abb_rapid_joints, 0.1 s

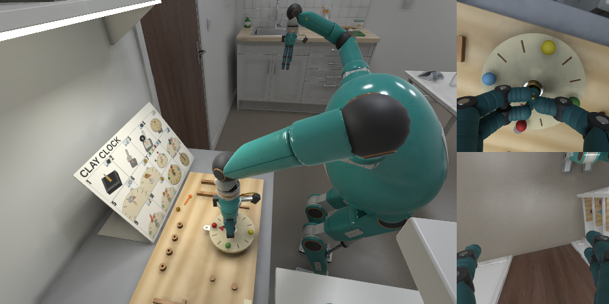R joints 7 107 47 96 -70 114 112, 386 -471 263, 0 0 -100, 0 100 0, 126, tips 0 -75 146, 12 74 147, -12 74 147. L joints 28 131 -30 117 -59 52 126, 366 465 57, -1 0 -100, -39 92 0, 2, tips 0 10 129, 12 -9 130, -12 -9 130. Torso joints 386. Base. Camera 208 841 645, 30 -73 -61, -93 -36 -3
T_ROB_R: MoveAbsJ [7.2,106.9,46.9,96.3,-70.4,113.9,111.8], vmax, fine, tool0;
T_ROB_R: g_MoveTo 126.1;
T_ROB_R: Set_thumb [0.0,-74.9,145.6];
T_ROB_R: Set_index [11.5,73.6,146.7];
T_ROB_R: Set_middle [-11.5,73.6,146.7];
T_ROB_L: MoveAbsJ [28.3,131.4,-30.1,117.1,-59.4,52.0,125.9], vmax, fine, tool0;
T_ROB_L: g_MoveTo 1.7;
T_ROB_L: Set_thumb [0.0,10.0,128.6];
T_ROB_L: Set_index [11.5,-8.9,129.8];
T_ROB_L: Set_middle [-11.5,-8.8,130.0];
Set_torso [385.5];
Set_base [0.0,0.0,0.0];

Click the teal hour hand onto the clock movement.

T_ROB_R: MoveAbsJ [7.1,107.0,46.9,96.2,-70.4,113.8,111.8], vmax, fine, tool0;
T_ROB_L: MoveAbsJ [27.2,130.6,-29.6,117.0,-60.4,51.5,126.5], vmax, fine, tool0;
T_ROB_L: g_MoveTo 3.1;
T_ROB_L: Set_thumb [0.0,11.1,129.4];
T_ROB_L: Set_index [11.5,-9.9,130.5];
T_ROB_L: Set_middle [-11.5,-9.9,130.7];
Set_base [-0.1,0.0,0.0];
